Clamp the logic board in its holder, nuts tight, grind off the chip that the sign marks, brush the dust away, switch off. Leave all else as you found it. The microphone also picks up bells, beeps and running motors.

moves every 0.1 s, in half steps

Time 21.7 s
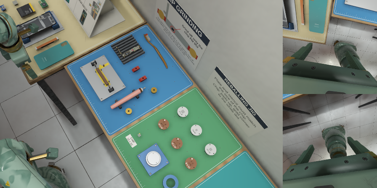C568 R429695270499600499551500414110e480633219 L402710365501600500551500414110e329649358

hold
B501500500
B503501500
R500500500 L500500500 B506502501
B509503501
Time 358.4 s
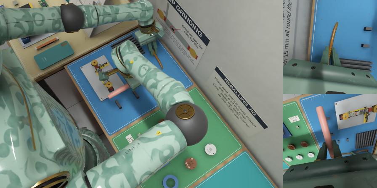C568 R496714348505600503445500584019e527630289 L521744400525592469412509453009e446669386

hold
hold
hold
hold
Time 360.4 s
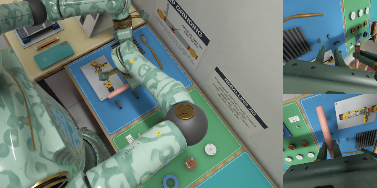C568 R496714348505600503445500584019e527630289 L497717378528580448503445417029e412678399

L459484431419470490505
L460484433416476485500
L461482437417478482500
L462480439418478484500
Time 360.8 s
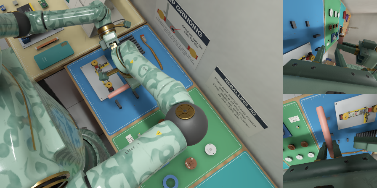C568 R496714348505600503445500584019e527630289 L488714365546537419506408462034e395687392

L465482441422480484500e448548423
L484486442440484487500e470542425
L503490443461490492500
L518494449479496496500
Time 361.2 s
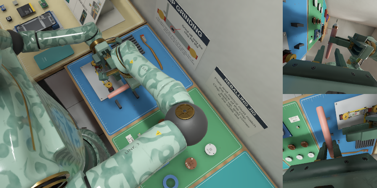C568 R496714348505600503445500584019e527630289 L486711353555502416500400498034e388695378

L522498461
L513500479
L504500491
L499500498
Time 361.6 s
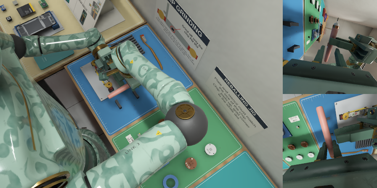C568 R496714348505600503445500584019e527630289 L488711349555500416500400500034e390697375

hold
hold
hold
hold
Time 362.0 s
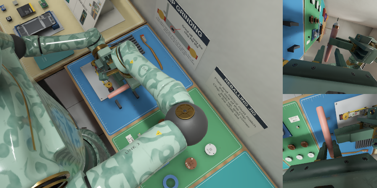C568 R496714348505600503445500584019e527630289 L488711349555500416500400500034e390697375

hold
hold
hold
hold
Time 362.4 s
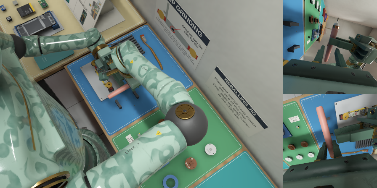C568 R496714348505600503445500584019e527630289 L488711349555500416500400500034e390697375

hold
hold
hold
hold
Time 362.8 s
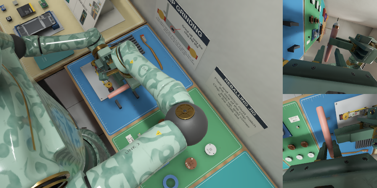C568 R496714348505600503445500584019e527630289 L488711349555500416500400500034e390697375

hold
hold
hold
hold
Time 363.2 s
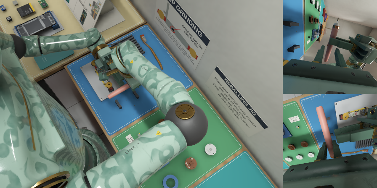C568 R496714348505600503445500584019e527630289 L488711349555500416500400500034e390697375

L511498483500500500493
L521498468
L524498464
L520498470
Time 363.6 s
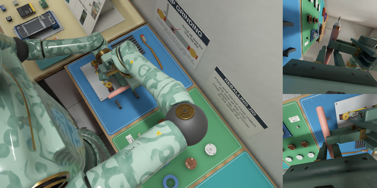C568 R496714348505600503445500584019e527630289 L492711343555500416500400500027e392698372

L511498483
L505498493
hold
hold
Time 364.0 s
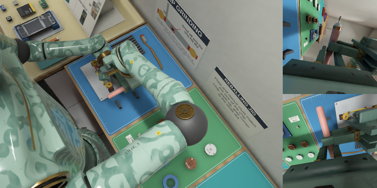C568 R496714348505600503445500584019e527630289 L493711342555500416500400500027e394698371

L498500501500500500488
hold
hold
hold
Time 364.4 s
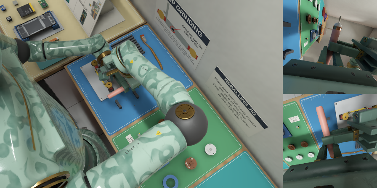C568 R495714348505600503445500584019e527630289 L493711342555500416500400500019e394698371

hold
hold
L500500500500498500510
L500500500500498500508
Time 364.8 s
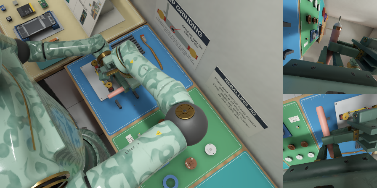C568 R496714348505600503445500584019e527630289 L494711342555500417500400500029e394698371

hold
hold
hold
hold
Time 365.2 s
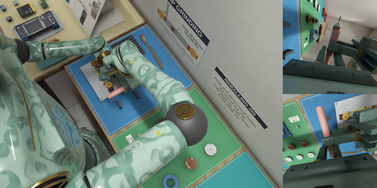C568 R496714348505600503445500584019e527630289 L494711342556500417500400500027e393698371

L500498500500502500488
hold
hold
hold
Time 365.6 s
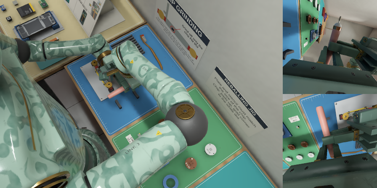C568 R496714348505600503445500584019e527630289 L494711342555500416500400500019e394698371

hold
hold
L499500498500498500510
L499500498500498500508
